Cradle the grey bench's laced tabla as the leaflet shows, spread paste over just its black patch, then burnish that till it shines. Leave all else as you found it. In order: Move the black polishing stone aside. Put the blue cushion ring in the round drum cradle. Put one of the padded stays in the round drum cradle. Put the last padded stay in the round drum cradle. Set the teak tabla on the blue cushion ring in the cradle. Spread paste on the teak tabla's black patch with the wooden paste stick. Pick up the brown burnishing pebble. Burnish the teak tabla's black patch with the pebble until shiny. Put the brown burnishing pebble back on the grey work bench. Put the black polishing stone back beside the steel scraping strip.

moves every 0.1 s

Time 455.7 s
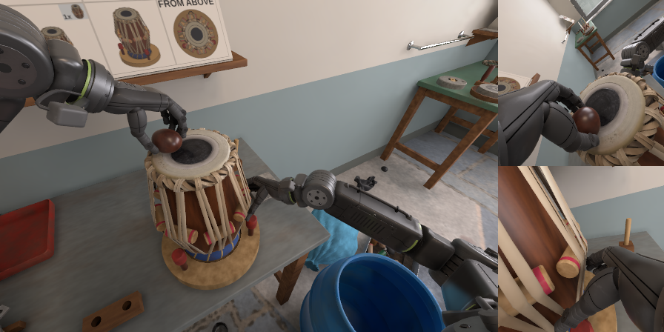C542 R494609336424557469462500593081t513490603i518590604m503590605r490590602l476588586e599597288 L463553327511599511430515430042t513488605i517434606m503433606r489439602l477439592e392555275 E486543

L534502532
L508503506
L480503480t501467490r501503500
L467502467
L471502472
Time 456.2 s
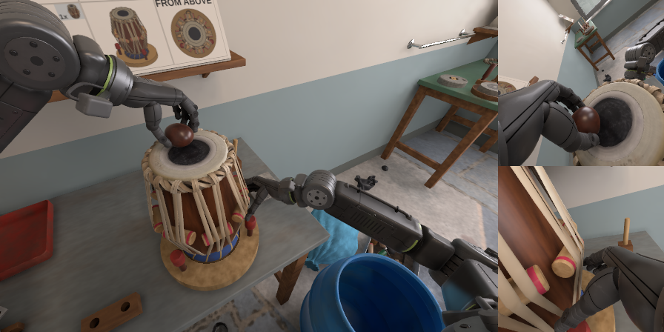C542 R493609336424557469462500593081t513490603i518590604m503590605r490590602l476588586e598597287 L466553330510599510430514430042t514488605i517434606m503433606r489439602l477439592e392555276 E486543

L496502497
L521502521
L530503529
L523502521
L497502496
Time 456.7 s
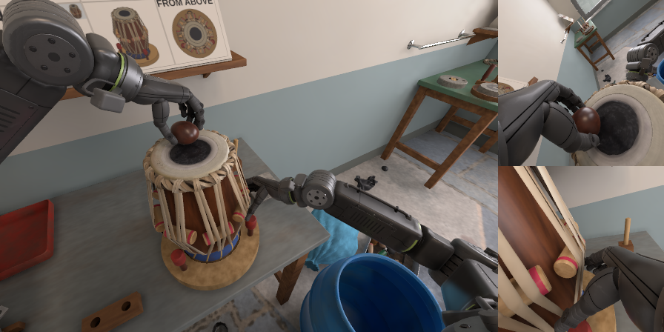C542 R493610336424557469462500593081t513490603i518590604m503590605r490590602l476588586e598597287 L470553334510599509430514430042t513488605i517435606m503433606r490439602l477439592e397554280 E486543

L475502474
L472503472t500467490r501504499
L483503484
L508502509
L527502527
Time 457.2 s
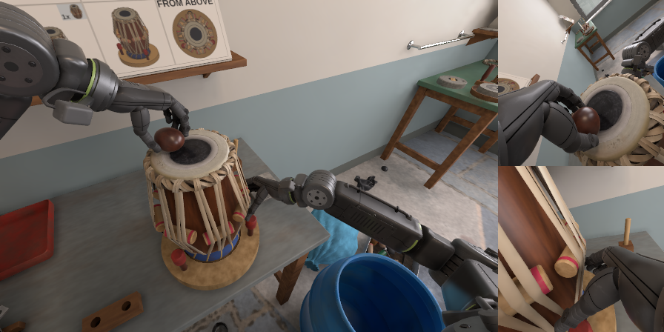C542 R494609336424557469462500593081t513490603i518590604m503590605r490590602l476588586e598597288 L465553329510599510430515430042t513488605i517435606m504433606r490439602l477439592e392555275 E486543

hold
L509503507
L482502482
L468502467
L477503477
